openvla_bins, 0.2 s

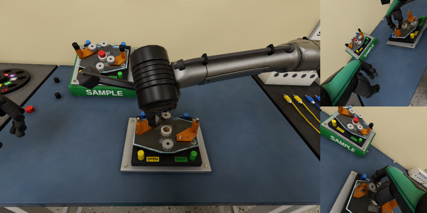R -16 29 407, -5 70 71, 16 -69 70, 20, tips 14 29 124, 24 65 125, 6 65 125, -10 42 56, -22 42 51. L -302 59 307, -6 73 68, -41 61 -68, 21, tips 15 -28 125, 24 -65 126, 6 -64 126, -10 -40 66, -22 -39 60. Base. Head -16 32. Camera 379, 6 -73 -69

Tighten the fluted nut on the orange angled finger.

128 128 128 128 123 123 49 126 124 129 128 129 129 128 128 129 128 127 129 128 128 128 128 128 128 128 128 128 57 128 128 128 128 128 128 128 128 128 128 128 128 128 128 128 128 128 128 128 128
